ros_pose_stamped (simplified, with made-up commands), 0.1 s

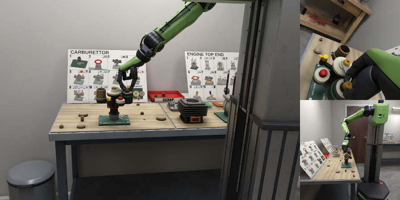R 290 -407 146, 0 0 -100, 97 -24 0, 9, tips 14 34 124, 24 60 125, 6 57 124, -10 40 63. Base. Camera 220 719 414, -2 -96 -27, -100 1 4
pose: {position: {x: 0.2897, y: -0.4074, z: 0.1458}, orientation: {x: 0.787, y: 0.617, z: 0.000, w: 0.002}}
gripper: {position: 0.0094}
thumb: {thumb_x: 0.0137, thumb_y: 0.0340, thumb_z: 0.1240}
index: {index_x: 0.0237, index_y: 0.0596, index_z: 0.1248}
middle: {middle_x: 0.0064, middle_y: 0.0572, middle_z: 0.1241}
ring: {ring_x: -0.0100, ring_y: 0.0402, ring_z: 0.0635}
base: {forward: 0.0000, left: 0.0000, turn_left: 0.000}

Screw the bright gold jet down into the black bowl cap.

pose: {position: {x: 0.2908, y: -0.4072, z: 0.1456}, orientation: {x: 0.902, y: 0.432, z: 0.002, w: 0.001}}
gripper: {position: 0.0000}
thumb: {thumb_x: 0.0168, thumb_y: 0.0490, thumb_z: 0.1190}
index: {index_x: 0.0229, index_y: 0.0538, index_z: 0.1232}
middle: {middle_x: 0.0059, middle_y: 0.0547, middle_z: 0.1230}
ring: {ring_x: -0.0100, ring_y: 0.0402, ring_z: 0.0606}
